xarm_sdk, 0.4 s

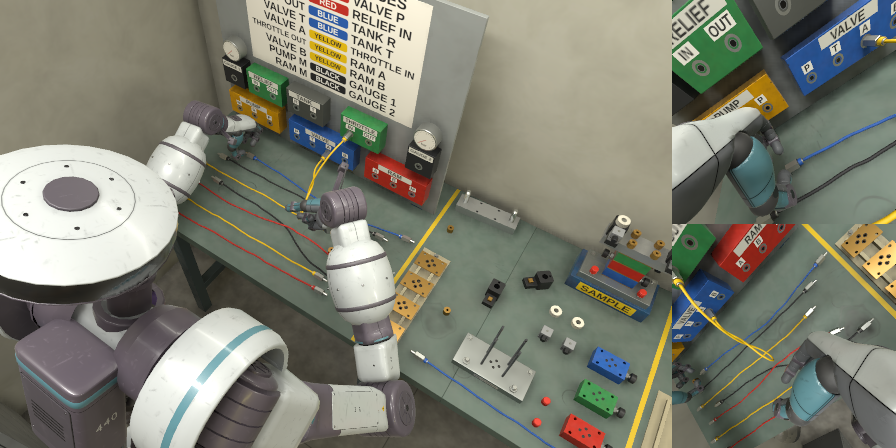R 584 74 972, -10 90 -41, 38 -35 -86, 15, tips 21 33 153, 23 83 155, 9 54 93. L 779 425 837, 4 0 -100, -100 1 -4, 16, tips 24 -33 133, 26 -84 135, 9 -54 93. Base. Camera -71 -464 2067, 50 32 -80, 56 -83 2
right.set_servo_cartesian([583.9, 74.3, 971.9, -115.9, -18.1, 15.2])
right.set_gripper_position(109)
right.move_thumb(21.4, 33.1, 153.1)
right.move_index(22.7, 83.4, 154.8)
right.move_middle(8.8, 54.3, 92.6)
left.set_servo_cartesian([779.0, 425.1, 836.8, -177.9, -0.1, -90.5])
left.set_gripper_position(112)
left.move_thumb(24.2, -32.8, 133.4)
left.move_index(26.1, -83.7, 135.4)
left.move_middle(8.7, -54.1, 92.6)
base.move(0.0, 0.0, 0.0)

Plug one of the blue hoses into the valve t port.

right.set_servo_cartesian([574.8, 76.6, 966.6, -115.6, -18.1, 17.8])
right.move_thumb(21.5, 33.0, 153.1)
right.move_index(23.2, 83.2, 154.7)
right.move_middle(8.8, 54.4, 92.8)
left.set_servo_cartesian([779.1, 424.6, 836.6, -177.8, 0.0, -90.5])
left.set_gripper_position(113)
left.move_thumb(24.4, -32.7, 133.9)
left.move_index(26.1, -83.9, 135.5)
left.move_middle(8.7, -54.1, 92.7)
base.move(0.1, 0.0, 0.0)
